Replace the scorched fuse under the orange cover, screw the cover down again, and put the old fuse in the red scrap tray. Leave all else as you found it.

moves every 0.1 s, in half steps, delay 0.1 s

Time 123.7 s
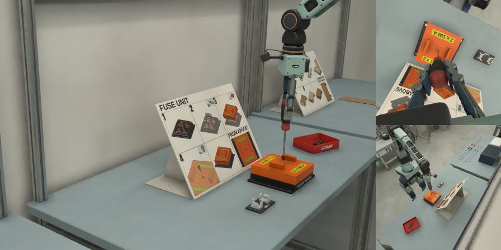C517 R578597608499600500514500401028e633479560

R502498498500388500500
R502500498500386500500
R502500496500388498500
R504500496500386498500
R504500498500386500500
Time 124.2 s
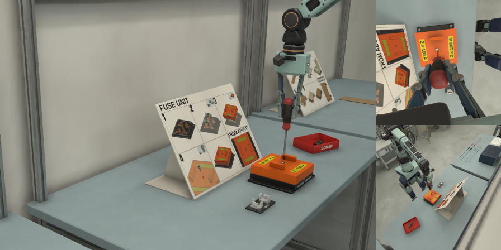C517 R579596607500600499593500464028e637479562

R504500500500386500500
R504500500500386498500e515504517
R504500502500386498500
R504500502500384500500
R502500502500388500500
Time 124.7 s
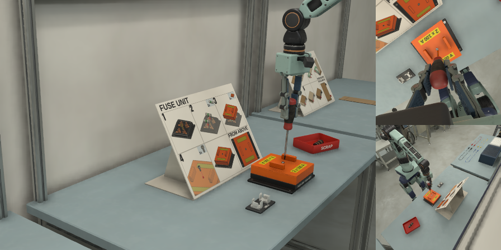C517 R580596608501600499574500567028e640479566

R502500504500388500500
R500500504500386500500e519508521
R500500504502386500500
R500500504502388500500
R498500502500388498500
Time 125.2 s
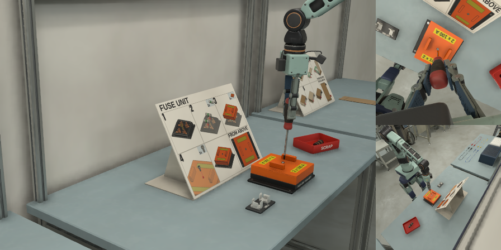C517 R580596609501600501475500597028e644481570

R498500504500388498500e522512532
R498500504500384500500
R496504504500384502500
R496510500502394500500
R498518500502436500500
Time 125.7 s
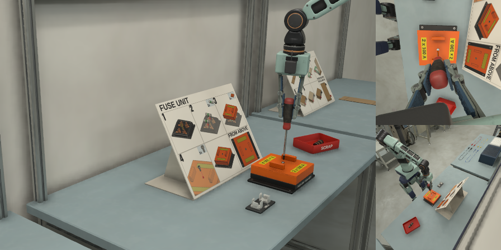C517 R579597609500600501403500525028e650484579

R498520498500484500500
R502514498498546500500
R504510498498592500500e481490481
R504510498498612500500e478488474
R504510496498616500500e474486472
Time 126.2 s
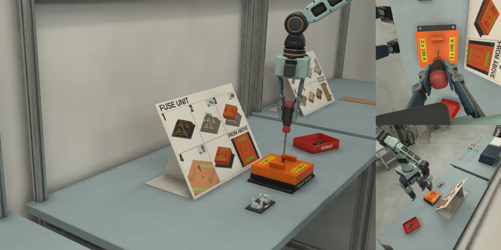C517 R579599609500600501413499548028e649485579

R504510496500618500500e474488472
R502510496500616498500
R502508496498616498500
R502508496498616500500
R502508494498616500500
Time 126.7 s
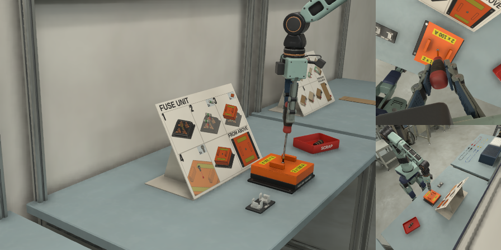C517 R580599608501600500502500600028e643481572

R500508496498618500500
R498508496498616498500
R498508496498616498500
R498508498498618500500e486500495
R498508498498618500500e488500495
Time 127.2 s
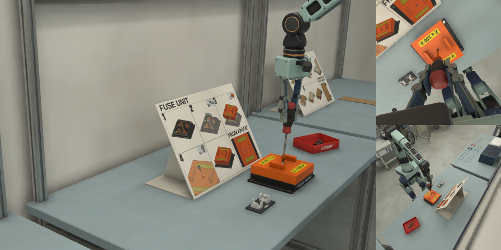C517 R579599607500600499590500545028e638480566

R498508500498618500500e486500493
R498508500498616500500
R498508500498616500500
R498508502498618500500
R498508502498616500500
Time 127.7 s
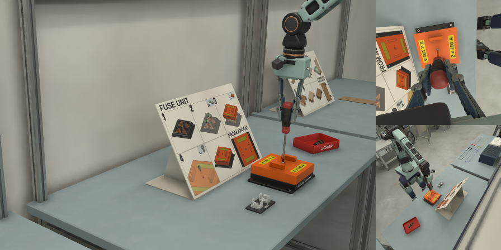C517 R578599608499600499580501441028e635479563

R498508502498616500500
R500508504498618500500
R500508504500608500500
R500508502500570500500
hold
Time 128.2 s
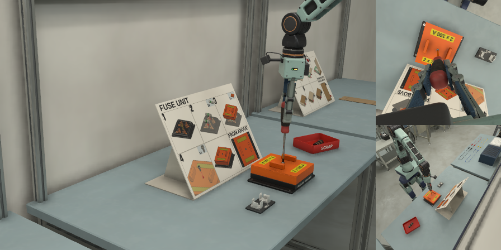C517 R578599608498600500492500400028e632479560

hold
hold
R502496500500502500500
R500484500500494500500
R500480498500454500500
R500488496500410500500e518498507
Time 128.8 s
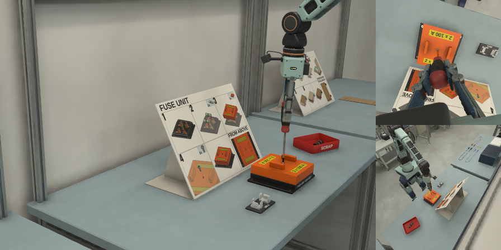C517 R578598609498600500490500400028e632479559

R500496496500390500500e517500513
R502498496500386500500
R502498496500386500500
R504500498500388500500
R504500498500388500500
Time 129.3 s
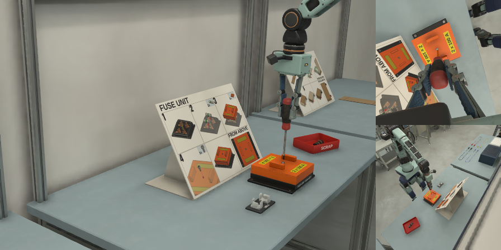C517 R578596607499600498578500437028e635478561

R502500498500388500500
R502500500500384498500
R504500500500386498500
R504500502500388500500e515502515
R504500502500386500500
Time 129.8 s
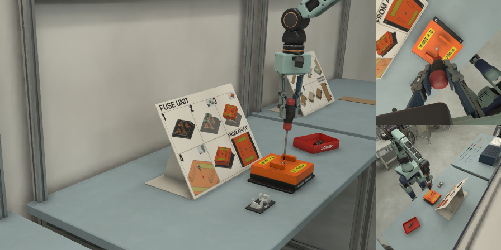C517 R579596607501600498592500539028e637479564

R504500504502386500500
R502500504502388500500
R502500502500386500500
R500500504500384498500e517506521
R498500506500388498500
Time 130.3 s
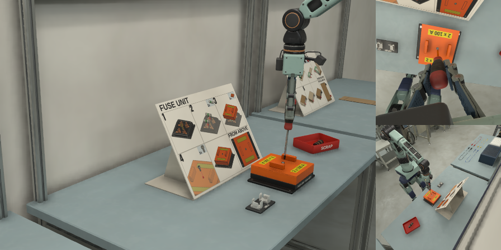C517 R580596608502600500508500600028e641480567

R498498504500386500500
R498500502500388500500
R498500502502388500500
R496504502500388500500e524512530
R496510502500396500500
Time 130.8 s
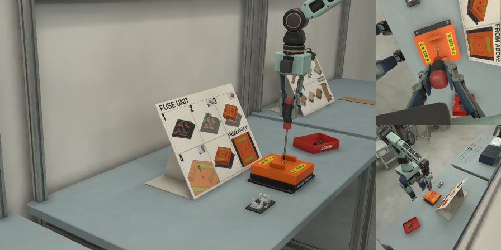C517 R579596609501600502415500553028e646482573

R498518502500436500500
R500520498500486500500
R502514498500544500500
R504508498500592500500
R504508498500612500500
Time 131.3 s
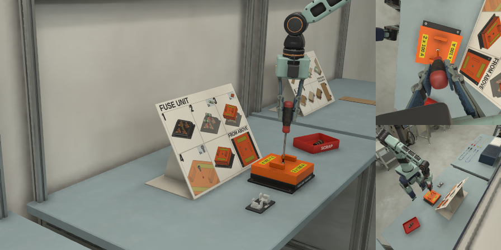C517 R579599609500600502402500521028e648484578

R504508498498614498500
R504508498498614500500
R504508496498616500500e481496485
R502508494500618498500e483498487
R502508494498616498500
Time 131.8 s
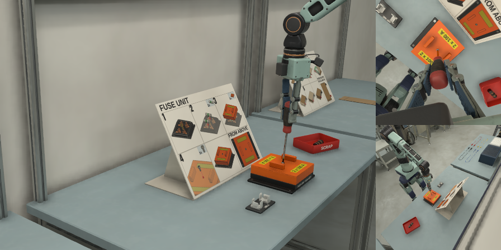C517 R580599609501600501471500596028e642481571

R500508496498616500500
R500508496498618500500
R498508496498614498500
R498508496498618500500
R498508496498618500500
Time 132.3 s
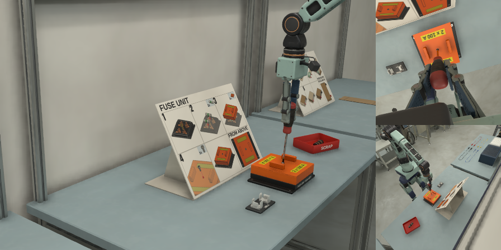C517 R579599608501600499571500571028e638480566

R498508498498616500500
R496506500498618500500
R496506500498614500500e490500495
R498506500498618500500
R498506502498616500500
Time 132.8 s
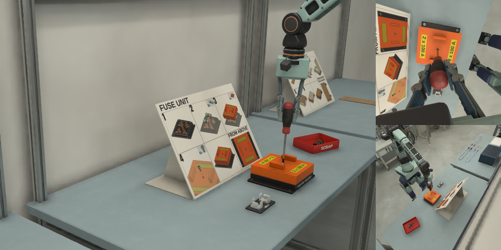C517 R578599607499600498595501470028e635479563

R498506502498616500500
R498506504498616500500
R500506504500616500500
R500506504500610500500
R502506502500570500500
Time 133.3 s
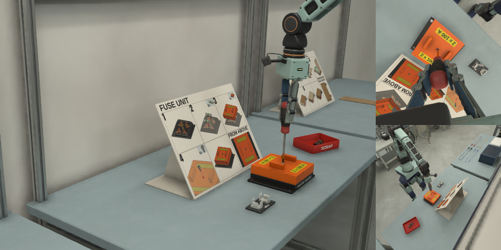C517 R578599608497600499518500402028e632479559

hold
hold
R500506500500502498500
hold
hold
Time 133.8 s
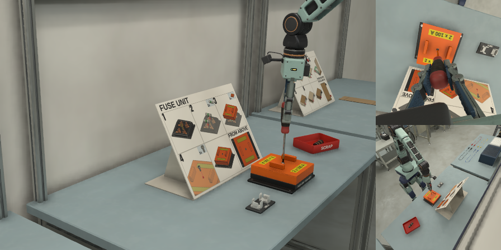C517 R578599608497600500488500401028e631479558

R502494500
R502482500500494500500
R500480498500454500500
R498486496500408500500
R500496498500390500500e513500515
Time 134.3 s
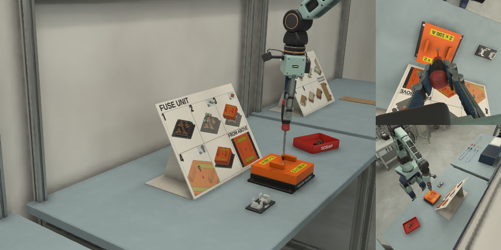C517 R578597608497600500503500400028e632478557

R502500498500386500500
R504500496500386500500
R502500496500388498500
R504500498500386498500
R504500500500388500500
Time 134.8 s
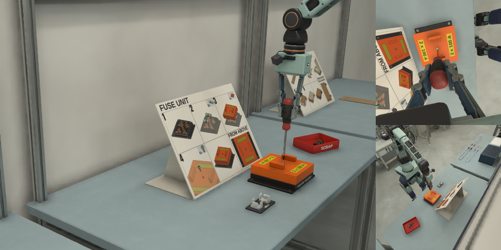C517 R578596607499600497589500455028e635478561

R504500500500386500500
R504500500500386498500
R504500502500388498500e513504515
R504500502500386500500
R504500504500384500500
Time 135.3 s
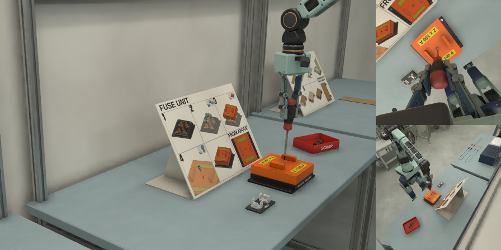C517 R579596607502600497582500557028e637479564

R502500502500386500500
R500500504500388500500
R500500504502388500500
R500500504502386500500
R500500504500388498500e519504517
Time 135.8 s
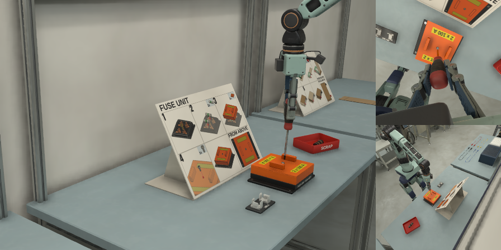C517 R580596608503600500486500599028e640480567

R498500504500386498500
R496500504500384500500
R496504500500388500500
R496510500500396500500
R496518502500436500500
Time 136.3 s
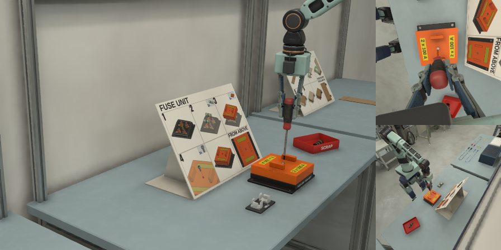C517 R579597609501600503406500534028e645481572

R498522500500486502500
R502514498500544502500
R504514498500592502500e485496489
R504514498498614500500
R504514498498616500500
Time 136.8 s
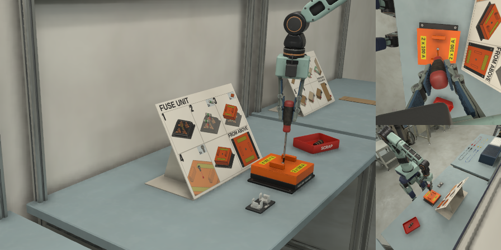C517 R579599609501600503408500540028e644482573

R504514496500618500500
R502514494500614500500
R502514496500618500500
R502514496498618500500
R502514496498618500500
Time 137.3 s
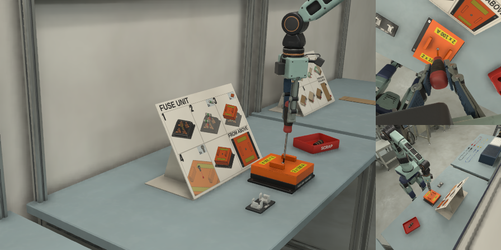C517 R580599608502600500491500600028e639480568

R500514496498616498500
R498514496498618498500e486502497
R498514496498618498500e488502497
R500514498498616500500e488500493
R498514498498618500500e487500491
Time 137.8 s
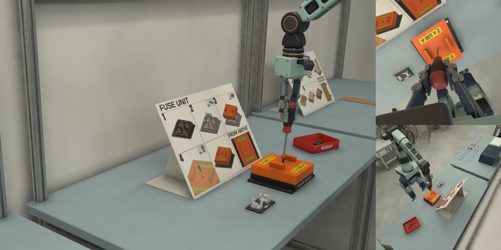C517 R579599607501600497584501554028e636480565

R498514498498616498500e486500493
R498514500498618498500
R500514500498618498500
R500514502498616498500
R500512502498616498500
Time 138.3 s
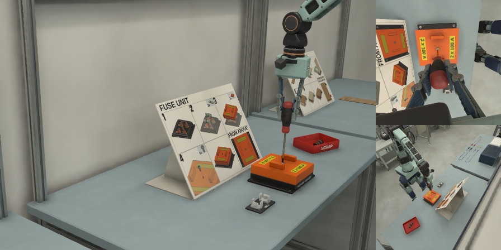C517 R578599607497600498587501450028e633479561

R500512502498618500500
R502512502498618500500
R500512502498608498500
R500512502498568498500
R502512500498528498500
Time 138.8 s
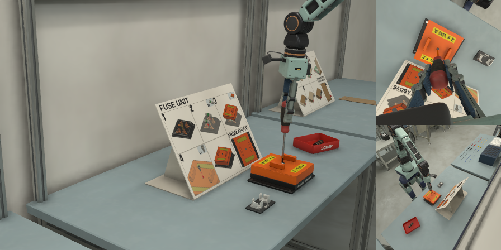C517 R578599608496600500499500400028e630478557

hold
hold
R502500498
R502490496500494498500
R502484496500454500500
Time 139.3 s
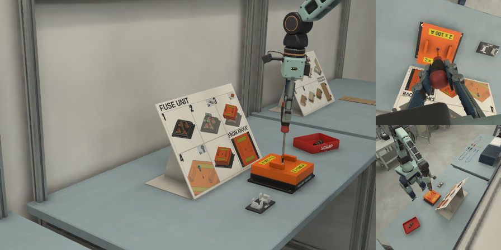C517 R578599608497600500488500401028e630478557

R500486496500410500500
R500494498500390500500
R500500500500386498500e511502519
R502500498500386498500
R504500498500386500500
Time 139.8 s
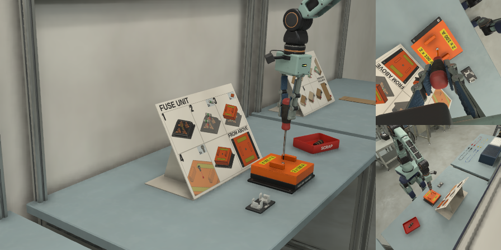C517 R578597608498600498562500421028e633478558

R502500500500386500500
R502500500500386498500
R502500502500386498500
R504500500500388500500
R504500500500386500500
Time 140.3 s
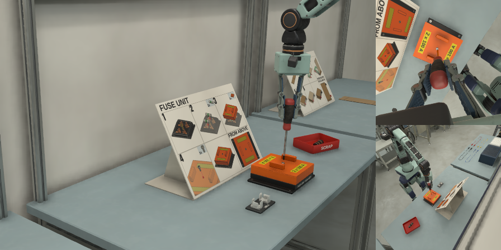C517 R579597608501600497598500518028e634479562

R504500502500384500500
R502500504500386498500
R500500504502386498500
R500500502502386500500e515502513
R502500502500386500500
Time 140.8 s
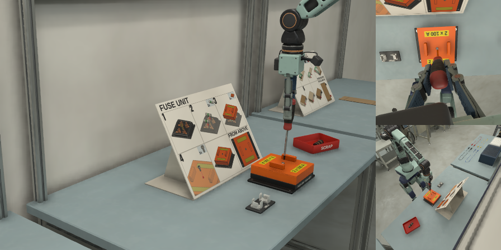C517 R580597608503600499530500595028e637479564

R500500504500386500500
R498500504500388500500
R498500502500388498500
R498500502500388498500
R498502502502386500500
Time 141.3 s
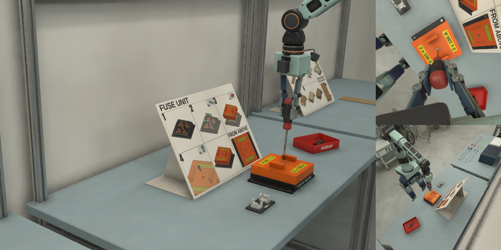C517 R579597609502600502429500571028e641480568

R498504502502392502500
R500504500500434500500
R500502500500478500500
hold
R500498500
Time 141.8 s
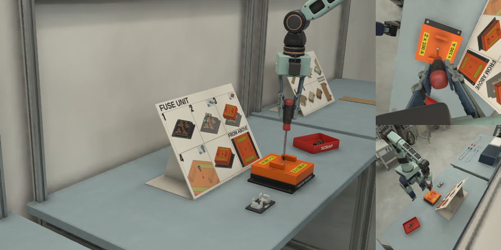C517 R579598610500600503400500505028e644481571

hold
R498502498
R498506498
R498514498
R500518500500508500500
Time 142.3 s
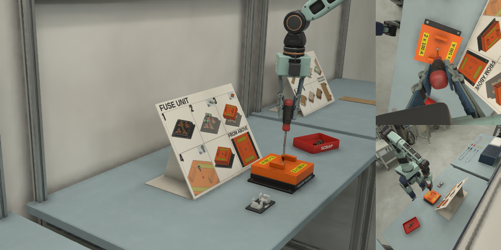C517 R579598609500600503400500505028e644481571

R502512500500548500500
R502506498498590500500
R502508498498610500500
R502508496498614500500e484500493
R502508496498614500500
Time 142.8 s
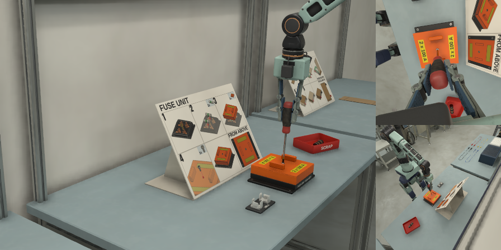C517 R579600609502600503419500559028e640481569

R502508496498614502500
R502508496498616502500
R500508494498616500500
R500508496498616500500
R500508496498616500500
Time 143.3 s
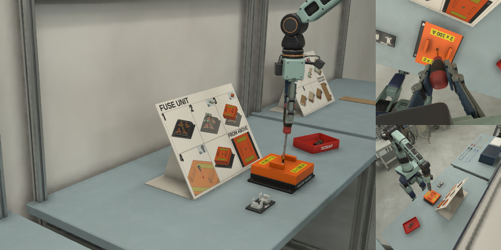C517 R579600608503600500513500599028e636480566

R500508496498616500500
R498508496498616500500
R498508498498618500500
R498508498498614500500
R498508498498614500500e494500494
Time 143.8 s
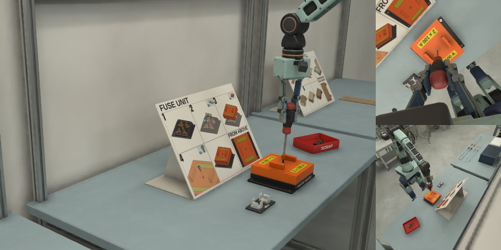C517 R579600608501600497594500533028e633480563

R498508498500616500500e494500494
R498508500500618500500
R500508502498614500500
R500508502498616500500
R500508500500614500500
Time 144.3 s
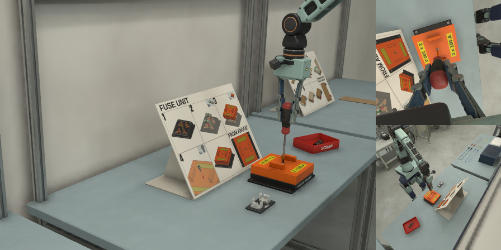C517 R578600608498600497573500432028e631479560

R500508500500614500500
R502508502500608500500
R502508502498568500500
R502508500500524498500
R500508498500506498500
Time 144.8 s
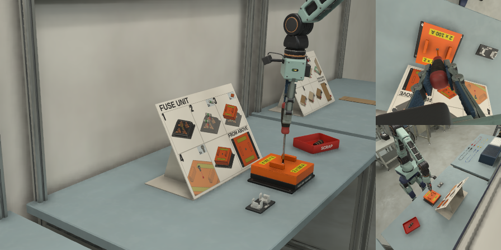C517 R578600608496600500490500401028e629479556

hold
R502506500
R502494500
R502484500500492500500
R502482498500452500500
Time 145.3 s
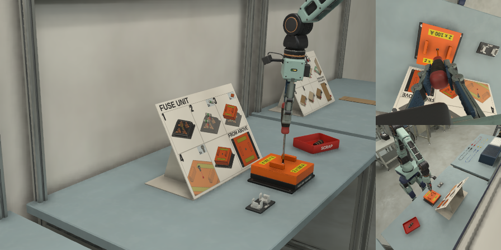C517 R578600608496600500487500401028e629479556

R500488498500408500500
R500496498500390498500
R500498498500386498500
R502500498500386500500
R502500498500386500500
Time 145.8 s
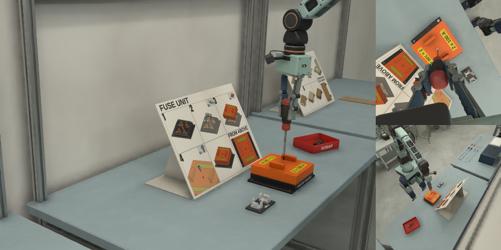C517 R578597608498600498562500421028e631478557

R502500498500386498500e509502517
R502500498500388498500
R504500500500386500500
R504500500500384500500
R502500502500386498500
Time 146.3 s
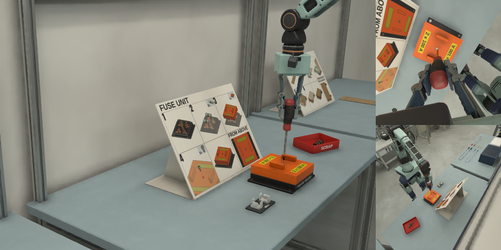C517 R579597607501600497598500518028e633479561

R500500502500388498500
R502500502500386500500
R502500502500384500500
R500498504502388500500
R498500504502388500500
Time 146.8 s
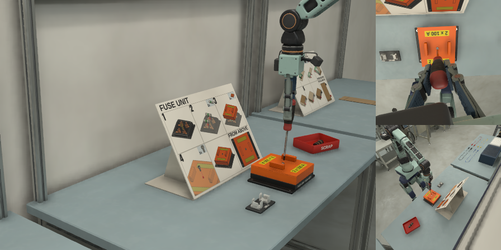C517 R580597608503600499529500596028e635479563

R500500502500388498500
R500500502500386498500e517502513
R498498504500386500500
R498500502500386500500
R498504500500386500500
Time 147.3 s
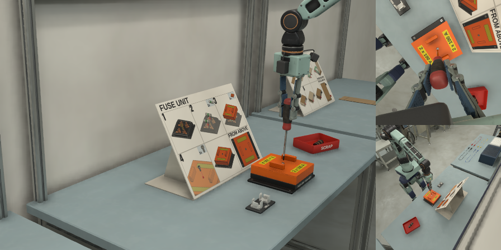C517 R579597609502600503430500571028e639480566

R498510500502394500500
R498518502500434500500
R500520500500484500500
R500514500500546500500
R502508498500594500500
